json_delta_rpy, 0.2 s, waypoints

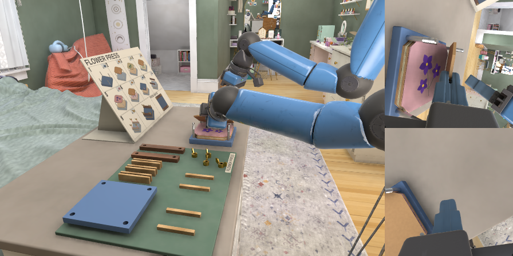R 530 -387 83, 34 -12 -93, -35 -94 0, 0. L 551 -217 88, 34 -83 -44, 0 -47 88, 3. Base. Camera 393 585 362, 24 -90 -36, -97 -25 -2

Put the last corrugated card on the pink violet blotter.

{"right": {"position": {"x": 0.2, "y": -0.3, "z": 0.1}, "rotation": {"roll": -0.1, "pitch": 0.1, "yaw": 0.6}}, "left": {"position": {"x": -0.3, "y": -0.3, "z": -0.7}, "rotation": {"roll": 0.1, "pitch": -0.7, "yaw": 0.5}, "grip": 0.23}, "base": {"forward": 0.3, "left": -0.1, "turn_left": 0.0}}
